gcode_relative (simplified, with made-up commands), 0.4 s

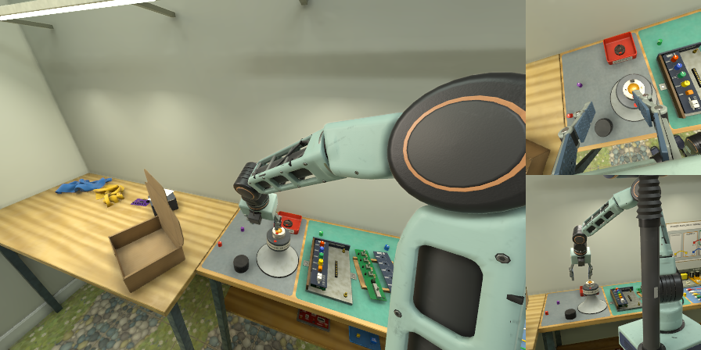R 533 159 207, 49 -9 -87, -25 -97 -5, 76. Camera 11 139 673, 88 4 -47, 5 -100 0

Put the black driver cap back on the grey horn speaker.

G91 G1 X-12.3 Y46.5 Z-49.1 A3.6 B13.1 C-5.5 S76.2
